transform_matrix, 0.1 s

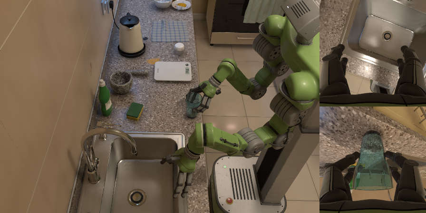R 429 -39 976, 60 27 -76, -42 91 0, 57, tips 19 -37 146, 18 36 146, -18 35 146, -18 -37 146. L 537 431 1072, 39 13 -91, 32 -95 0, 126, tips 18 74 147, 18 -74 147, -18 -74 147, -18 74 147. Camera 573 1018 2112, 2 -68 -74, -100 -3 0
right matrix: -0.687 -0.417 0.595 0.429 -0.316 0.909 0.273 -0.039 -0.655 -0.001 -0.756 0.976; gripper: 0.057; thumb: 0.019 -0.037 0.146; index: 0.018 0.036 0.146; middle: -0.018 0.035 0.146; ring: -0.018 -0.037 0.146
left matrix: 0.862 0.324 0.389 0.537 0.297 -0.946 0.129 0.431 0.410 0.004 -0.912 1.072; gripper: 0.126; thumb: 0.018 0.074 0.147; index: 0.018 -0.074 0.147; middle: -0.018 -0.074 0.147; ring: -0.018 0.074 0.147

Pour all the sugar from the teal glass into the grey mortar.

right matrix: -0.686 -0.417 0.596 0.429 -0.315 0.909 0.273 -0.039 -0.656 0.000 -0.755 0.989; gripper: 0.042; thumb: 0.018 -0.014 0.140; index: 0.018 0.002 0.136; middle: -0.018 0.003 0.136; ring: -0.018 -0.003 0.136
